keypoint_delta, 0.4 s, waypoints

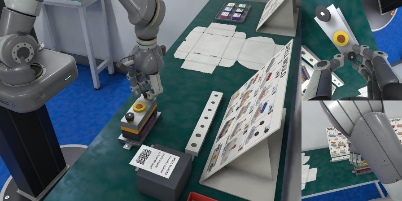R -37 557 766, -5 100 7, -54 -8 84, 22, tips 0 -23 176, 30 9 175, 0 22 179, -30 11 175. Camera 670, -3 61 79, 100 5 0

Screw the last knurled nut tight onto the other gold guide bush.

R495500499490499513524501495t500515495m500482494r500500500
